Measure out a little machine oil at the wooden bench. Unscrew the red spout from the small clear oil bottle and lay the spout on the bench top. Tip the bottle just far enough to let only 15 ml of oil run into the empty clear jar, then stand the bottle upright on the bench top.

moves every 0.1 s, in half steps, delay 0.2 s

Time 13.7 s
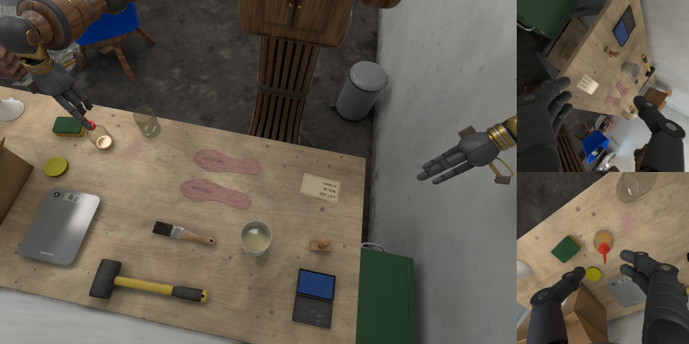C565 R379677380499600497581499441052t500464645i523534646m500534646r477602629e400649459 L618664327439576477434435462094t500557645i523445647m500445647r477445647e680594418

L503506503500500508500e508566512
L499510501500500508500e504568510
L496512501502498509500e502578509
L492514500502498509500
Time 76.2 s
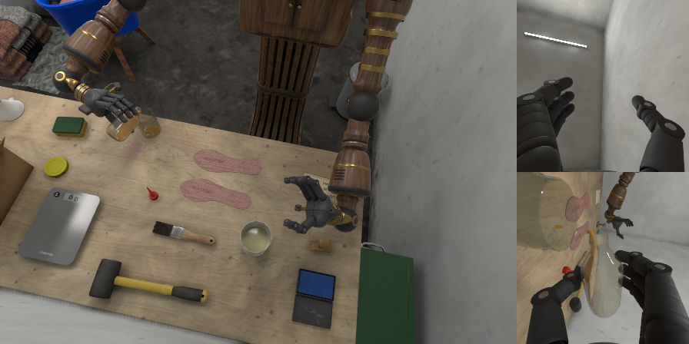C565 R412695380585514449524404513048t500466644i523526646m500531646r477531646e407662478 L532673310424436500484519403088t500554645i523448646m500449647r477448647e589677388

L501498504
hold
hold
L497500497
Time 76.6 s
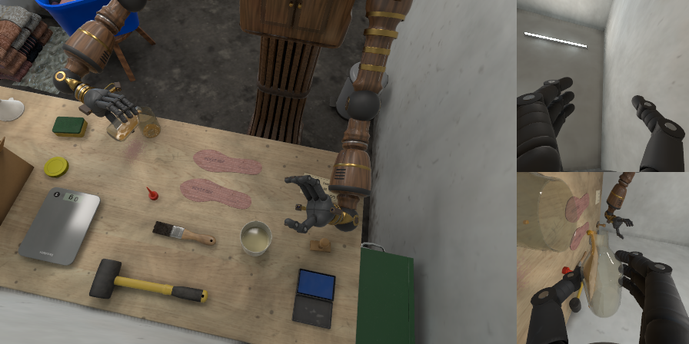C565 R412694380585514449524404513048t500466644i523526646m500531646r477531646e407662478 L533673310424435500484519403088t500554645i523448646m500449647r477448647e589677388

hold
hold
hold
R500498500 L501500501
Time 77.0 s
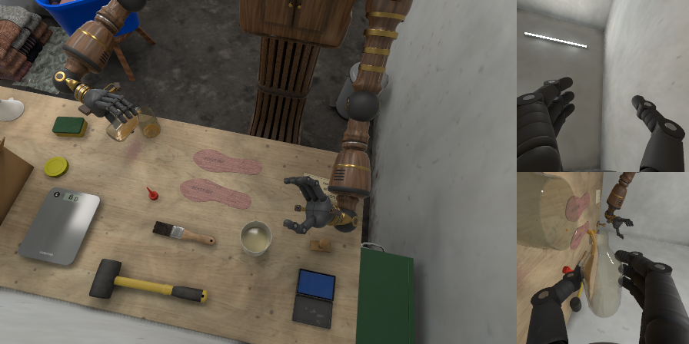C565 R412695379585514449524404513048t500466644i523526646m500531646r477531646e407661478 L532673310424435500484519403088t500554645i523448646m500449647r477448647e589677388

L503500500
hold
hold
hold
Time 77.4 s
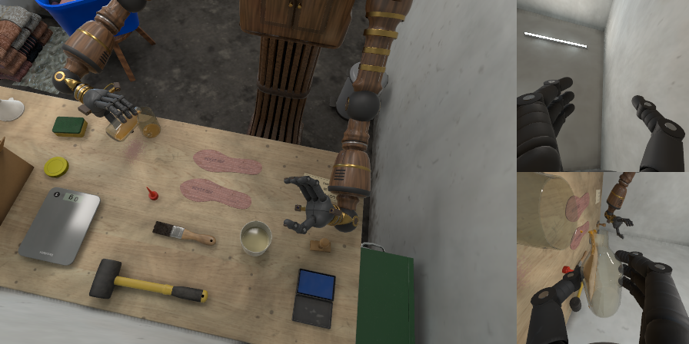C565 R412695379585514449524404513048t500466644i523526646m500531646r477531646e407662478 L533673310424436500484519403088t500554645i523448646m500449647r477448647e589677388

hold
R501498501
hold
R501498499 L501500501
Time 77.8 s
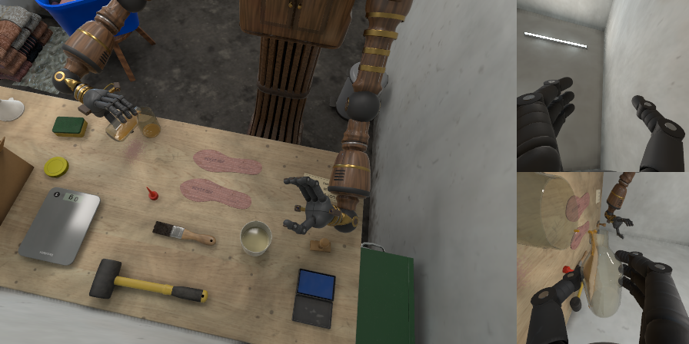C565 R412695379585514449524404513048t500466644i523526646m500531646r477531646e407662478 L532673310424436500483519403088t500554645i523448646m500449647r477448647e589677388

L501500499
hold
hold
L501498501
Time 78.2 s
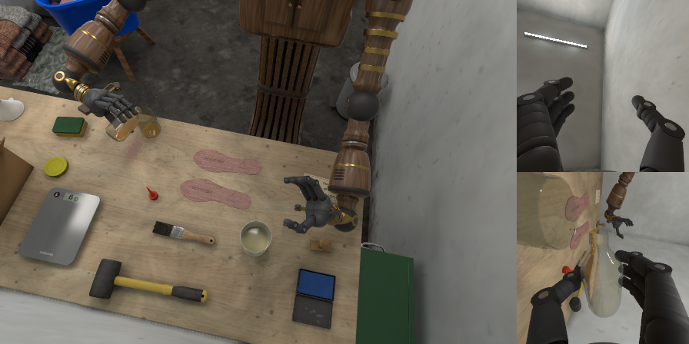C565 R412694379585514449524404513048t500466644i523526646m500531646r477531646e407662478 L532673310424436500484519403088t500554645i523448646m500449647r477448647e589678388

hold
hold
L497500500
hold
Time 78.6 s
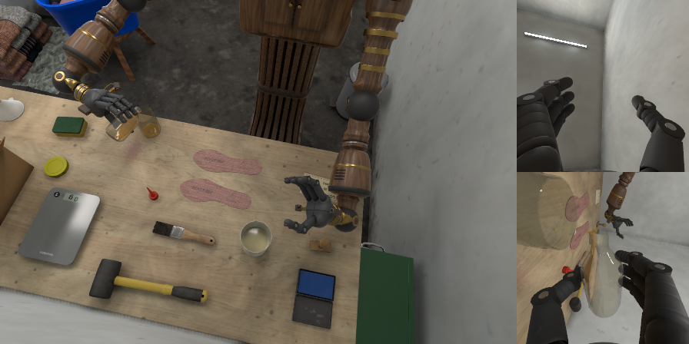C565 R412694379585514449524404513048t500466644i523526646m500531646r477531646e407662478 L533673310424436500484519403088t500554645i523448646m500449647r477448647e589677388

hold
L501498501
hold
R501498501 L503498503
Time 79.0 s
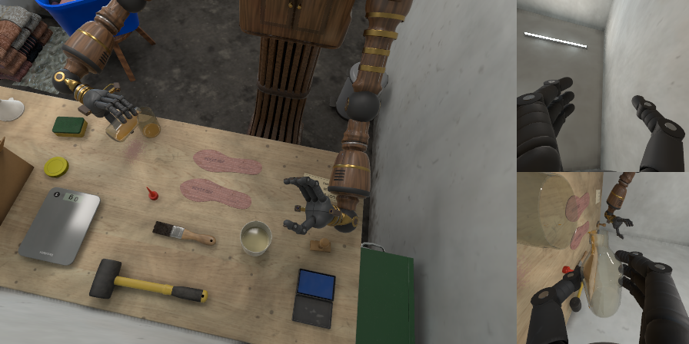C565 R412695379585514449524404513048t500466644i523526646m500531646r477531646e407662478 L532673310424436500484519403088t500554645i523448646m500449647r477448647e589677388

R499500501504500499500 L499500501
R499504499509500498500 L496500498
R501504499513500496500
R503502500514498495500
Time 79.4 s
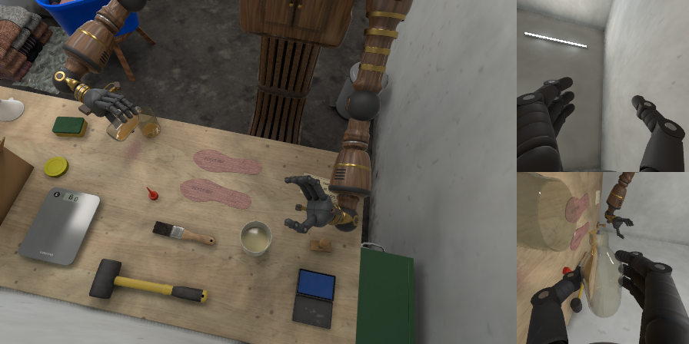C565 R412695379585515449523403511048t500466644i523526646m500531646r477531646e407662478 L533673310424435500484519403088t500554645i523448646m500449647r477448647e589677388

R503500500512498495500
R503502500509500498500
R501502501504500499500
hold
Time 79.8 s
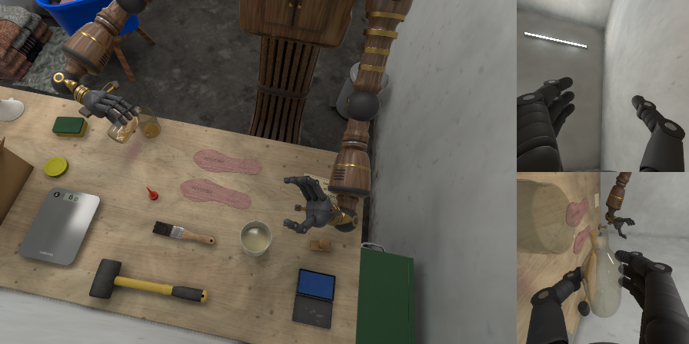C565 R412695379586516451520402502048t500466644i523526646m500531646r477531646e408662476 L532673310424435500484519403088t500554645i523448646m500449647r477448647e589677388

R501496501 L501498501
R501498499500500500500
R502500496 L504500499
hold
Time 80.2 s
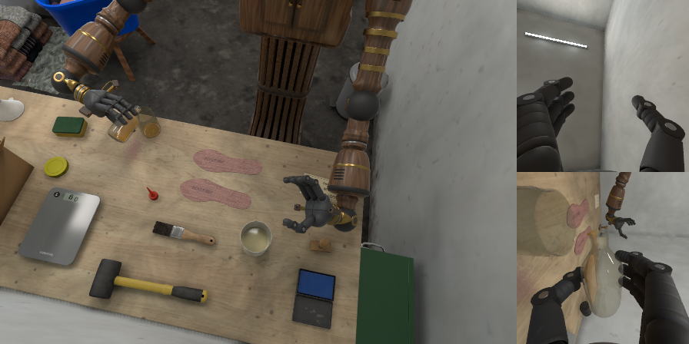C565 R412695380586516451519402501048t500466644i523526646m500531646r477531646e408662477 L532673310424436500484519403088t500554645i523448646m500449647r477448647e589677388

R501498499
R501498501
hold
hold
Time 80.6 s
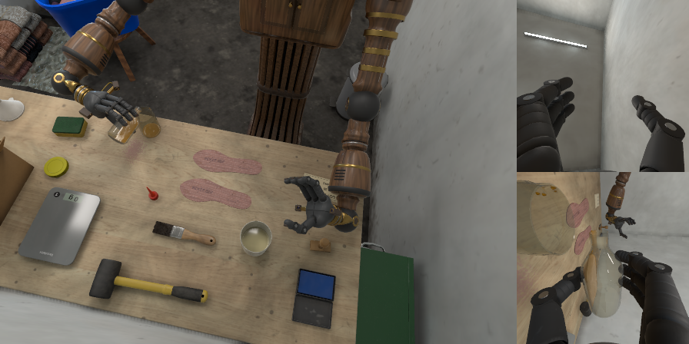C565 R412696379586517451519402501048t500466644i523526646m500531646r477531646e408663476 L533673310424436500484519403088t500554645i523448646m500449647r477448647e589678388

hold
hold
hold
L499498501
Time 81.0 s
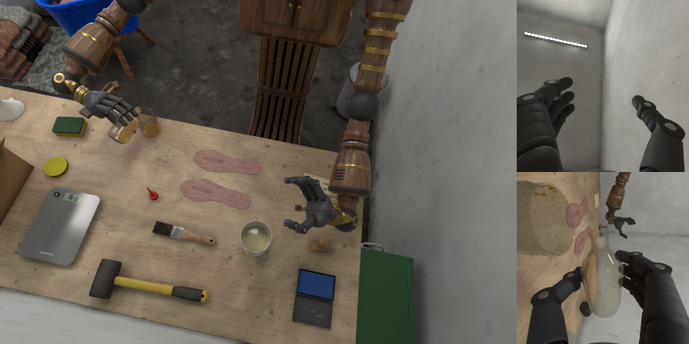C565 R412696379586517451519402501048t500466644i523526646m500531646r477531646e408663476 L533673310424436500484519403088t500554645i523448646m500449647r477448647e589678388

hold
hold
hold
hold
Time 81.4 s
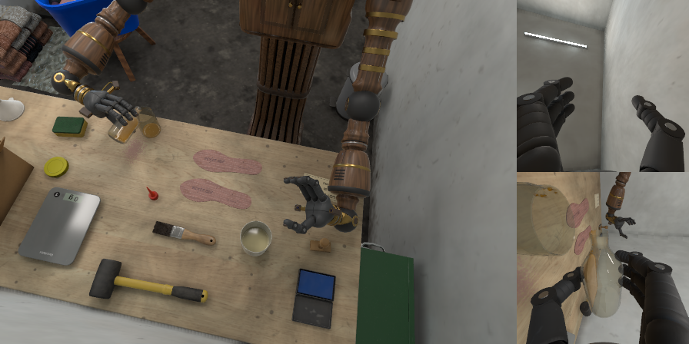C565 R412696379586517451519402501048t500466644i523526646m500531646r477531646e408662477 L532673310424435500484519403088t500554645i523448646m500449647r477448647e589677388

hold
hold
hold
hold
